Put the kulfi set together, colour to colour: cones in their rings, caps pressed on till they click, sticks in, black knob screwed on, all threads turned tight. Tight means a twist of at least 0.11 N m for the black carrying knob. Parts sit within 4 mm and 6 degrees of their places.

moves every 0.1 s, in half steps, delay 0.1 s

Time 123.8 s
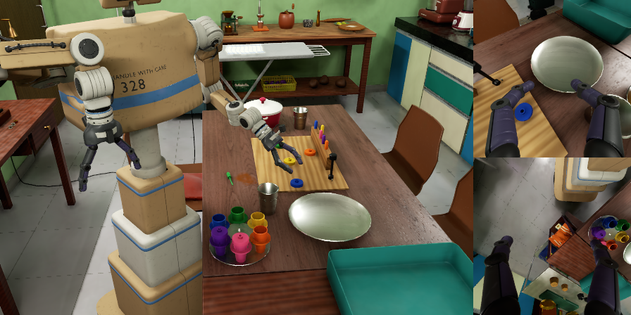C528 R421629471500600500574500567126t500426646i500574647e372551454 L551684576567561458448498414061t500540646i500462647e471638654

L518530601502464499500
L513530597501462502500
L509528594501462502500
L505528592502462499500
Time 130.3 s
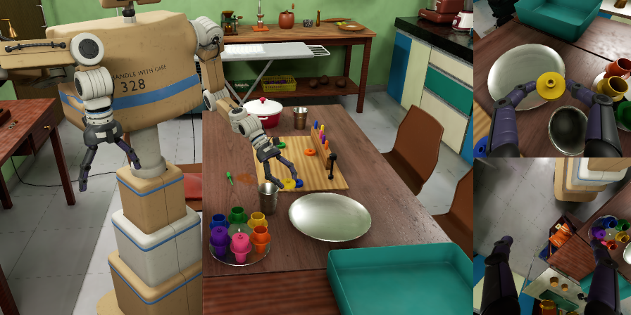C528 R421629471500600500574500567126t500426646i500574647e372551454 L539684544549561438421500438044t500529646i500468646e480643641

L438508416500534500500e527510454
L438514419498532501500e519510449
L438516423498530501500e517508449
L441516428500530500500
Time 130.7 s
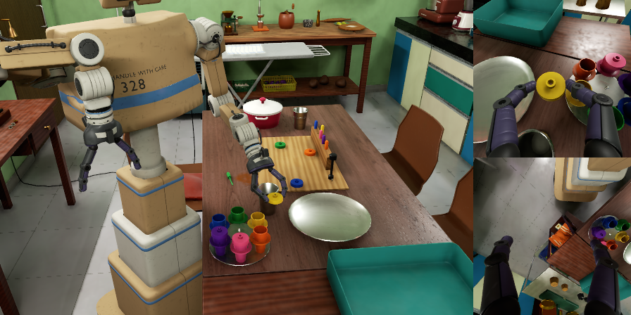C528 R421629471500600500574500567126t500426646i500574647e372551454 L526686525533561428409500459044t500529646i500468646e484646632

L456510447500522500500
L469506467498514501500
L485502488498508501500
L496498498
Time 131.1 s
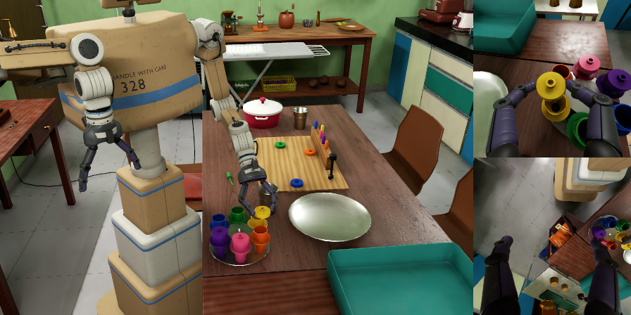C528 R421629471500600500574500567126t500426646i500574647e372551454 L516689513521561424404500474044t500529646i500468646e486647624

hold
hold
hold
hold
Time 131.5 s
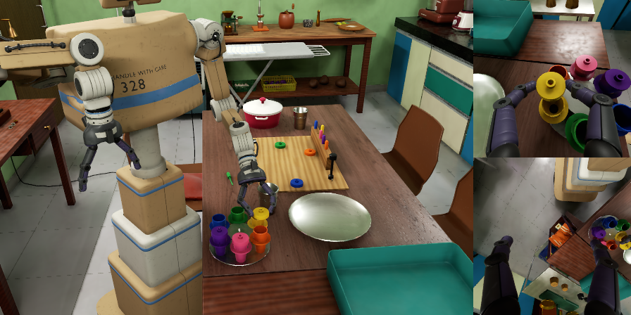C528 R421629471500600500574500567126t500426646i500574647e372551454 L516689513520561423403500475044t500529646i500468646e487647623

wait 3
L499498503
hold
hold
L495502515
L491506527
L490510533
L490512528500500500500
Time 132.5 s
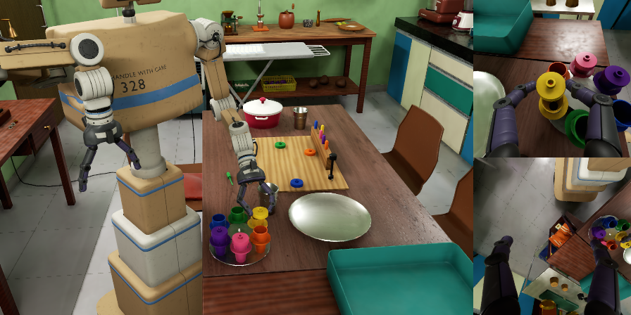C528 R421629471500600500574500567126t500426646i500574647e372551454 L515690515520561423403500475044t500529646i500468646e486646626

L493516519
L497516509
L498514504
L498514501
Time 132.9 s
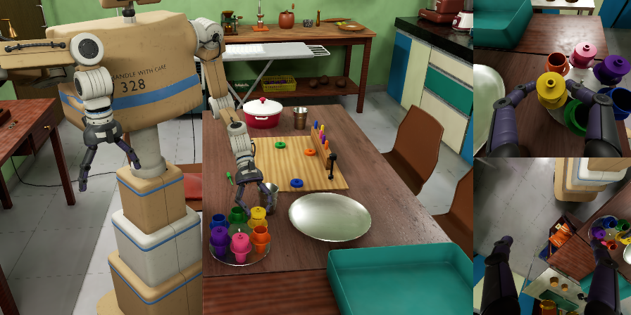C528 R421629471500600500574500567126t500426646i500574647e372551454 L514693519520561423403500475044t500529646i500468646e485646629

L499514503
L499512503
hold
hold
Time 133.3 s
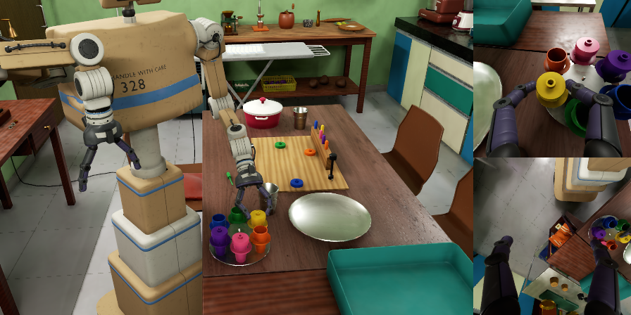C528 R421629471500600500574500567126t500426646i500574647e372551454 L514696519520561423403500475044t500529646i500468646e484646628

hold
Lt500489497i500515497
Lt500496499i500505499
Lt500501500i500499500
Lt500503500i500497500
Lt500504500i500497500
hold
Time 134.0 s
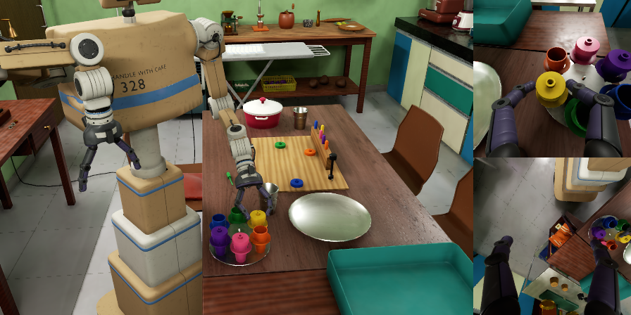C528 R421629471500600500574500567126t500426646i500574647e372551454 L514697519520561423403500475049t500531646i500465646e484646628

Lt500504500i500499500
Li500501500
L500494500
L500484500
L504472502
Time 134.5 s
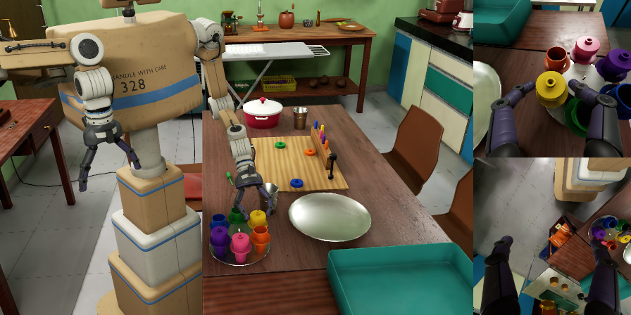C528 R421629471500600500574500567126t500426646i500574647e372551454 L514697519520561423403500475054t500535646i500465646e484646628

L520468509
L538470514
L545480514
L538492511
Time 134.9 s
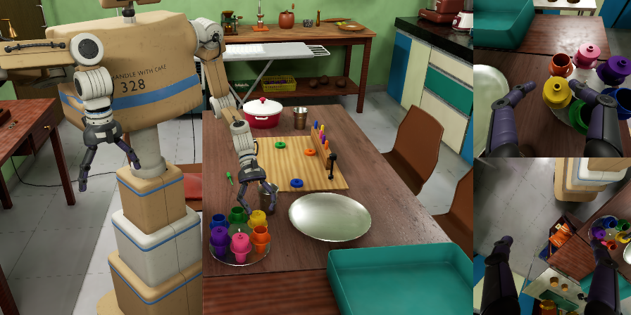C528 R420629471500600500574500567126t500426646i500574647e372551454 L518691520520561423403500475054t500536646i500465646e487646630

L522506507
L505516504
L498518504
L496522505
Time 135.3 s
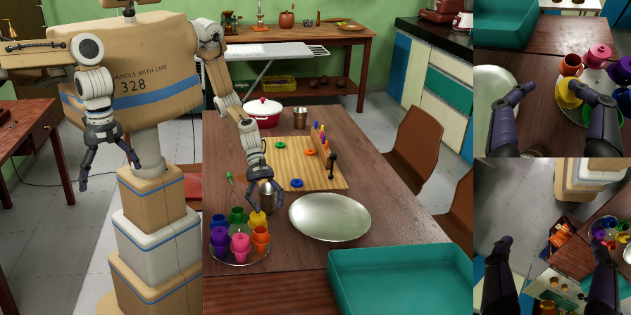C528 R421629471500600500574500567126t500426646i500574647e372551454 L523692521520561423403500475054t500536646i500465646e490645630

L497526507
L498530508t500501501
L498534508
L498534508
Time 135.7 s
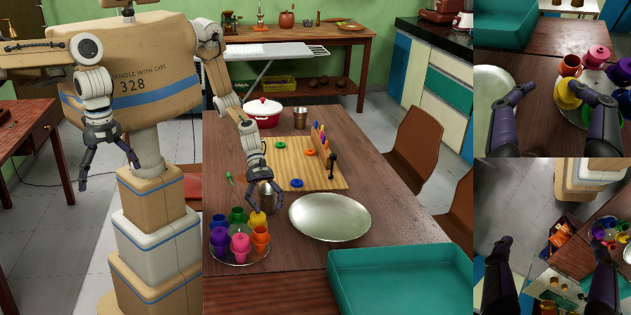C528 R420629471500600500574500567126t500426646i500574647e372551454 L523692521519559421403498475053t500535645i500465646e490645630

L497534509t500502502
hold
hold
L498518508t500502502
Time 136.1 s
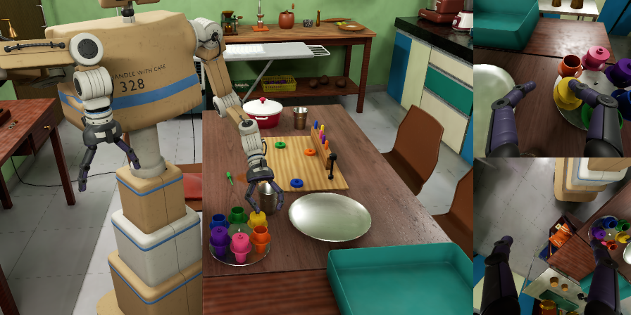C528 R420629471500600500574500567126t500426646i500574647e372551454 L523692521518558421403496475054t500535645i500465646e490645630

L500502514e505498508
L511480531
L522460552507498493500t500504501i500496500
L527456556502486496500t500503500
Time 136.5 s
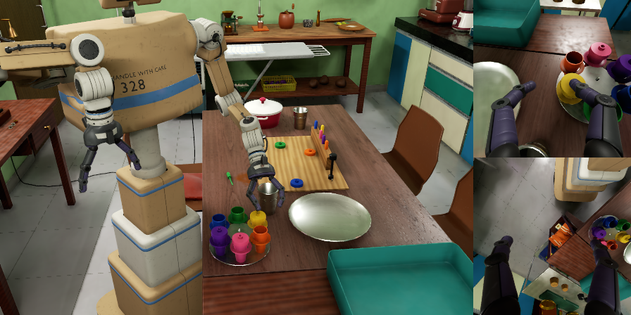C528 R421629471500600500574500567126t500426646i500574647e372551454 L525690525519561423403498475056t500537647i500465646e492644632

L524468556501472497500t500502499
L525480557501464497500
L529484562502462499500
L537488571500462500500
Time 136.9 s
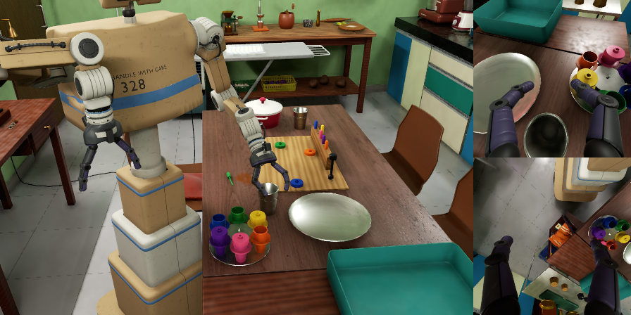C528 R421629471500600500574500567126t500426646i500574647e372551454 L530684537534562429410500457062t500540646i500461646e487643641

L541492581499462498500
L543498589501462497500
L540506591502462499500
L537514590500462500500e461490521
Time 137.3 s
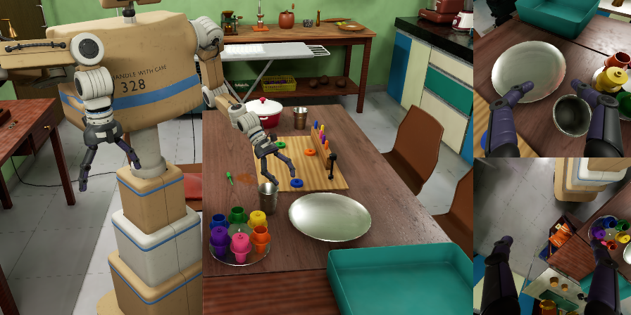C528 R421629471500600500574500567126t500426646i500574647e372551454 L539683554551562440424500435062t500540646i500461646e478641648

L537522590500460500500e463492512
L536530589502462499500
L531534585502462499500
L525532572499462498500
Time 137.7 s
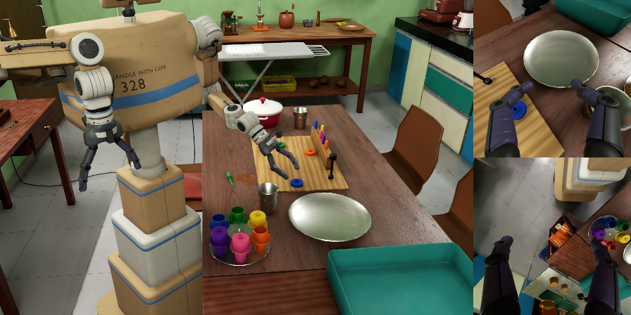C528 R421629471500600500574500567126t500426646i500574647e372551454 L547688573565562456444500417062t500540646i500461646e470639652

L520532561500462500500
L518530553502464499500
L516528547502468499500
L517530548500478500500
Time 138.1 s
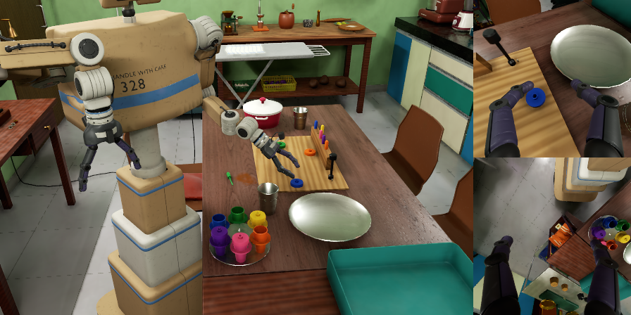C528 R421629471500600500574500567126t500426646i500574647e372551454 L552695586574562474467500406062t500540646i500461646e464640647

L517534548
L513534542
L507530526
L503516512
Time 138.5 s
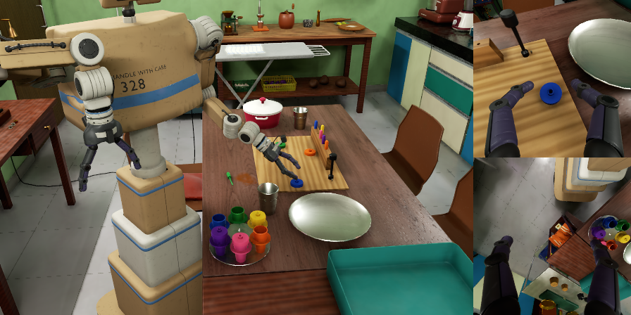C528 R421629471500600500574500567126t500426646i500574647e372551454 L555702594576562479474500404062t500540646i500461646e464640647

L501504504
hold
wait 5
L499498498
hold
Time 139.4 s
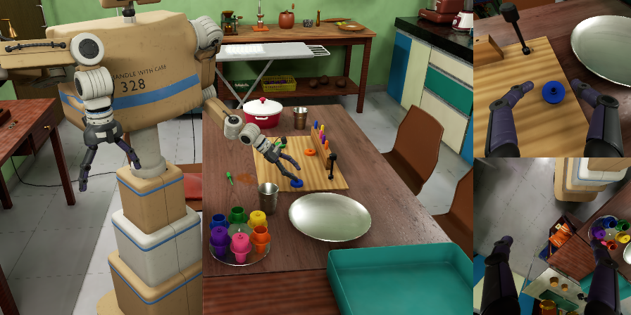C528 R421629471500600500574500567126t500426646i500574647e372551454 L556704595576562479473500404062t500540646i500461646e464640647

hold
hold
L498510501
L498522501
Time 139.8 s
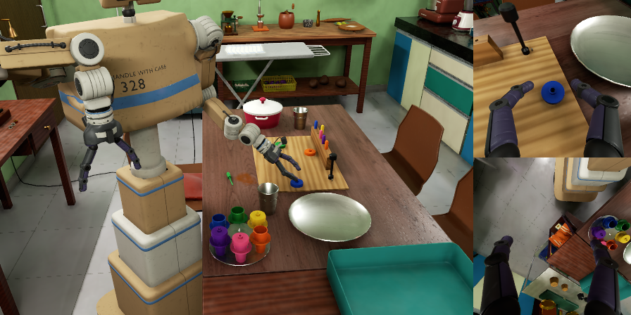C528 R421629471500600500574500567126t500426646i500574647e372551454 L556704595576562479473500404062t500540646i500461646e464641647

L500532500
L500538500e516508487
L498534501
L498524501t500495500i500505501
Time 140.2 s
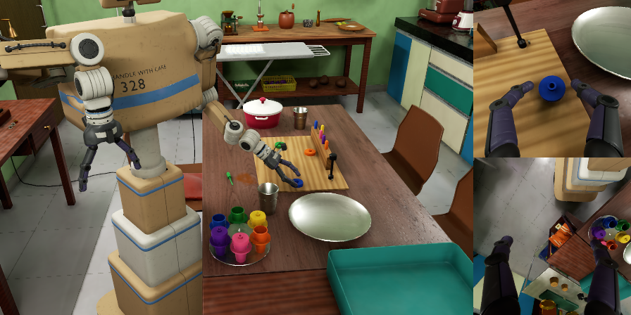C528 R421629471500600500574500567126t500426646i500574647e372551454 L556711595576562479473500404062t500540646i500461646e466642645

L498514501
L498506501t500495500
Lt500495500i500505500
Lt500495500i500505500
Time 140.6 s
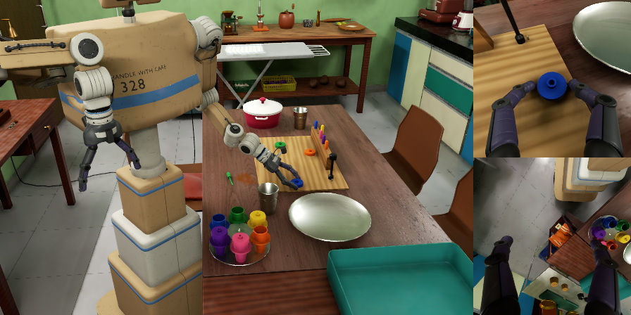C528 R420629471500600500574500567126t500426646i500574647e372551454 L556714595576561479474500404055t500536646i500464647e467643643

Lt500494500
Lt500494500i500505500
Lt500494500i500506500
Lt500498499i500502499
Lt500494498i500510498
Lt500489497i500518496
Lt500486496i500522494
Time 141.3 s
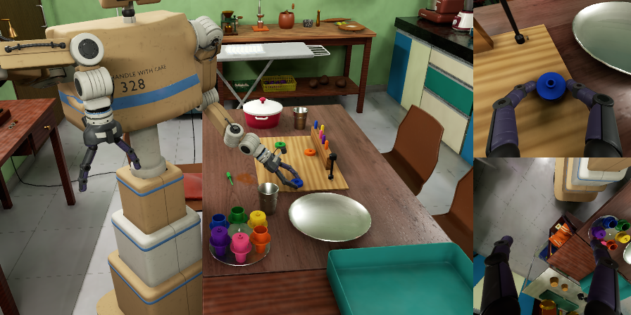C528 R421629471500600500574500567126t500426646i500574647e372551454 L556714595576561479474500404046t500530646i500467647e467643643

Li500521495
L498500501t500485496
L496486498
L495468492i500520495
L489448476500504500500
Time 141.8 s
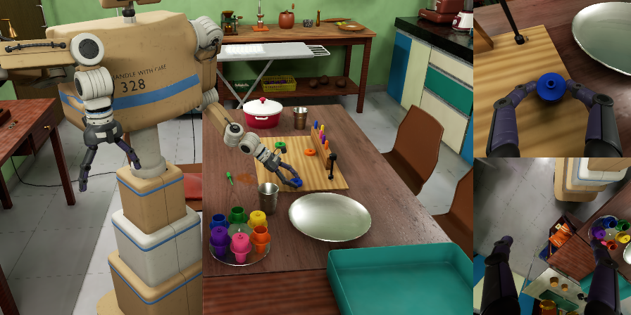C528 R421629471500600500574500567126t500426646i500574647e372551454 L555712594576562479473500404045t500529646i500468646e467643643

L482436462500510500500
L479436454500522500500
L479440449499532498500
L475440443499536498500
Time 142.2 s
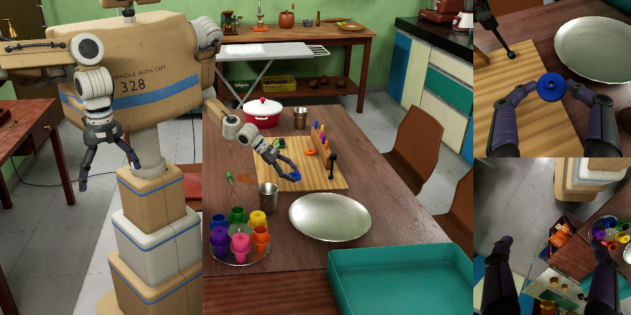C528 R421629471500600500574500567126t500426646i500574647e372551454 L552700586573562471463500407045t500529646i500468646e464641646

L470436431500538500500e529488529
L463442424500538500500e535492520
L459450419500538500500
L451464417498540501500
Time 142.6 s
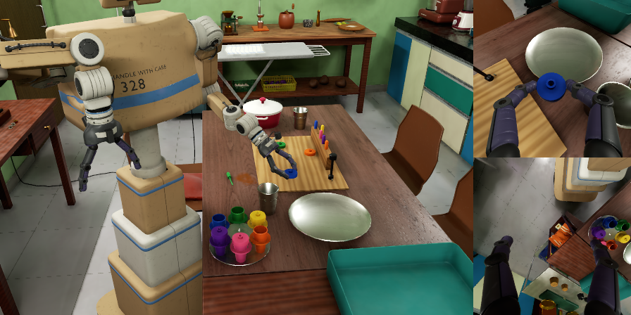C528 R421629471500600500574500567126t500426646i500574647e372551454 L545689571563562453440501420045t500529646i500468646e469639652

L447474418498540501500
L443484420497540499500
L442492421498540501500
L438498423498540501500
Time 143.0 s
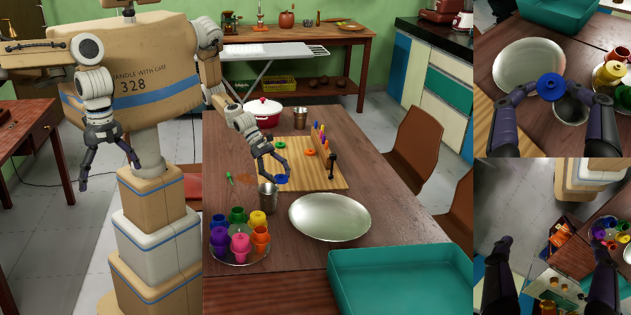C528 R421629471500600500574500567126t500426646i500574647e372551454 L534684553548562437420500440045t500529646i500468646e475640651

L435500426500540500500
L430502429500540500500
L426504431498540501500
L423506433498540501500
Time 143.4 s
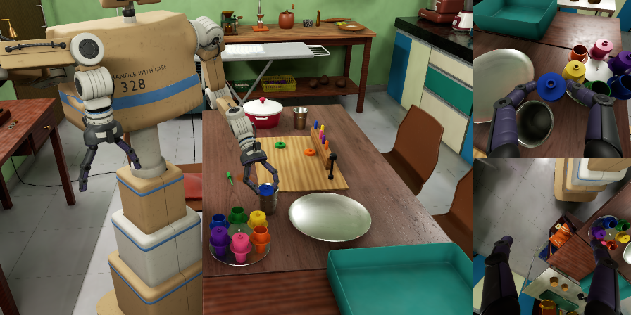C528 R421629471500600500574500567126t500426646i500574647e372551454 L520685537529562427407500464045t500529646i500468646e481642645

L420506435498540501500e532510458
L416504438498540501500
L418504444500538500500
L423504452501538502500
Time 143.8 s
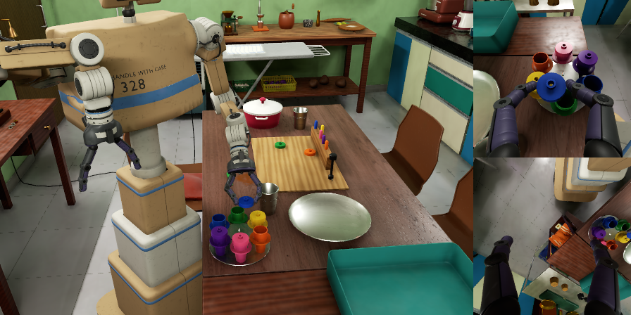C528 R421629471500600500574500567126t500426646i500574647e372551454 L503687523507561421400500491045t500529646i500468646e486644637

L432504461501538502500
L442504466498534501500
L450504471498528501500
L456504476500518500500
